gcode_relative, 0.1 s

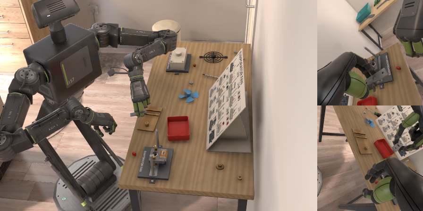R 341 -105 971, 0 0 -100, 37 93 0, 20, tips 15 29 125, 24 65 125, 6 64 125, -10 40 66, -21 39 60. L 430 29 1035, 16 -5 -99, -71 69 -15, 15, tips 14 -31 124, 24 -61 125, 6 -61 126, -10 -43 56, -22 -41 51. Base. Camera 1368 -888 2193, -51 56 -65, 78 62 -7

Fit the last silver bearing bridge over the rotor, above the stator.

T1 G91 G1 X0.0 Y0.0 Z0.0 A0.0 B0.0 C0.0 S20.6
T2 G91 G1 X2.0 Y-3.0 Z0.8 A0.3 B0.4 C3.7 S0.5
T2 M100 (thumb) 1.7 0.3 0.9
